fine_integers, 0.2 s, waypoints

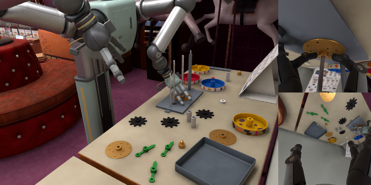R 362 -461 1165, 40 30 -87, -49 87 7, 126, tips 0 -76 145, 23 103 129, 0 74 147, -23 103 129. L 412 87 818, 47 23 -85, -50 86 -5, 35, tips 0 27 129, 23 -103 129, 0 -25 131, -23 -102 130. Base. Camera 700 -1015 1385, -41 81 -43, 90 42 -6
36233,-46079,116484,-6518,25676,2725,12610,0,-7554,14500,2303,10278,12892,0,7363,14674,-2303,10278,12892,41192,8682,81831,-6959,24993,1334,3477,0,2734,12852,2303,-10261,12891,0,-2512,13079,-2303,-10200,12976,0,0,0

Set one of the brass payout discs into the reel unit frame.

36230,-46073,116488,-6518,25678,2724,12610,0,-7528,14510,2303,10286,12883,0,7360,14675,-2303,10286,12883,41236,8684,82467,-6955,24996,1340,3640,0,2895,13006,2303,-10109,13029,0,-2544,13107,-2303,-10193,13028,-4,0,-1
